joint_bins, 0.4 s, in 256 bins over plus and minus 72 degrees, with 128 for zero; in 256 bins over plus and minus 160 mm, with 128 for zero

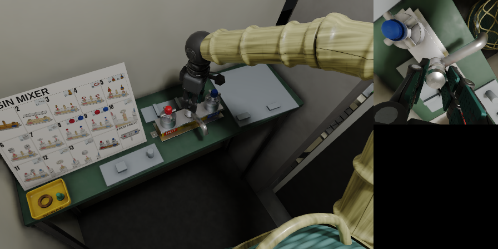R joints 159 7 22 110 -17 -54 160, 652 -80 121, 0 0 -100, -74 67 0, 32. Torso joints 465. Base. Camera 147 155 832, 50 -22 -84, -29 -95 8

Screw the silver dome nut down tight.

128 128 129 128 127 128 126 96 128 128 128 128
